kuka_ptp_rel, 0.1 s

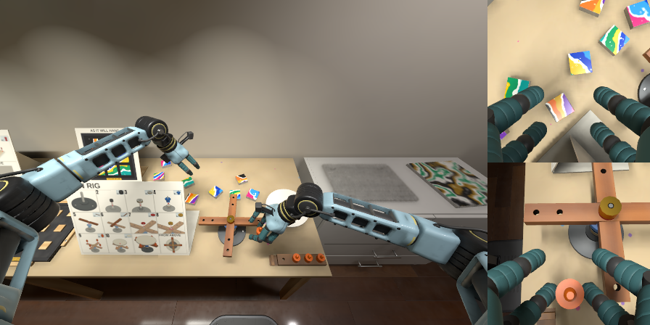R joints 52 51 -75 120 -104 57 -116, 382 -44 161, 2 55 -83, 100 -4 0, 39, tips 19 -28 131, 19 28 131, -19 19 134, -19 -18 133. L joints 79 45 -80 77 -94 71 -104, 612 221 233, 24 -24 -94, -71 -71 0, 42, tips 19 29 131, 19 -29 131, -19 -28 131, -19 28 131. Torso joints 793. Base. Head 0 43. Camera 138 0 698, 73 0 -68, 0 -100 0

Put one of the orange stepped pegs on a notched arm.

R: PTP_REL {A1 0.91, A2 -4.65, A3 -0.36, A4 -3.62, A5 -0.67, A6 0.52, A7 0.58}
R: GRIP(39.5)
